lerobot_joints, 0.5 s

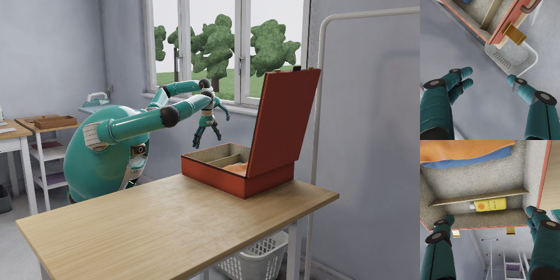R joints 136 17 -71 70 -74 89 28, 437 192 174, -5 15 -99, -55 -83 -10, 126, tips 0 -74 146, 12 71 147, -12 75 146. L joints 111 135 -68 119 -73 75 -158, 405 495 225, 43 5 -90, -90 -11 -43, 61, tips 0 40 145, 12 -38 147, -12 -38 147. Torso joints 351. Base. Camera 1080 -1417 624, -35 90 -25, 93 36 -1
{"right_j1.pos": 135.6, "right_j2.pos": 16.7, "right_j3.pos": -71.5, "right_j4.pos": 70.0, "right_j5.pos": -73.7, "right_j6.pos": 89.1, "right_j7.pos": 28.0, "right_grip.pos": 100, "right_thumb_x.pos": 0.0, "right_thumb_y.pos": -73.5, "right_thumb_z.pos": 145.5, "right_index_x.pos": 11.5, "right_index_y.pos": 71.1, "right_index_z.pos": 147.0, "right_middle_x.pos": -11.5, "right_middle_y.pos": 75.4, "right_middle_z.pos": 145.6, "left_j1.pos": 111.0, "left_j2.pos": 134.9, "left_j3.pos": -67.6, "left_j4.pos": 118.9, "left_j5.pos": -73.1, "left_j6.pos": 75.0, "left_j7.pos": -158.2, "left_grip.pos": 48, "left_thumb_x.pos": 0.0, "left_thumb_y.pos": 39.5, "left_thumb_z.pos": 145.4, "left_index_x.pos": 11.5, "left_index_y.pos": -38.3, "left_index_z.pos": 146.7, "left_middle_x.pos": -11.5, "left_middle_y.pos": -38.2, "left_middle_z.pos": 146.5, "t1.pos": 351.4, "forward.pos": 0.0, "left.pos": 0.0, "turn_left.pos": 0.0}

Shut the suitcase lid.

{"right_j1.pos": 126.8, "right_j2.pos": 35.6, "right_j3.pos": -63.9, "right_j4.pos": 85.2, "right_j5.pos": -69.9, "right_j6.pos": 81.4, "right_j7.pos": 33.9, "right_grip.pos": 76, "right_thumb_x.pos": 0.0, "right_thumb_y.pos": -60.3, "right_thumb_z.pos": 145.5, "right_index_x.pos": 11.5, "right_index_y.pos": 47.8, "right_index_z.pos": 146.7, "right_middle_x.pos": -11.5, "right_middle_y.pos": 51.4, "right_middle_z.pos": 146.9, "left_j1.pos": 110.9, "left_j2.pos": 134.9, "left_j3.pos": -67.5, "left_j4.pos": 118.9, "left_j5.pos": -73.2, "left_j6.pos": 75.1, "left_j7.pos": -158.1, "left_grip.pos": 48, "left_thumb_x.pos": 0.0, "left_thumb_y.pos": 39.8, "left_thumb_z.pos": 145.6, "left_index_x.pos": 11.5, "left_index_y.pos": -38.2, "left_index_z.pos": 146.8, "left_middle_x.pos": -11.5, "left_middle_y.pos": -38.3, "left_middle_z.pos": 146.5, "t1.pos": 351.4, "forward.pos": 0.0, "left.pos": 0.1, "turn_left.pos": 0.0}
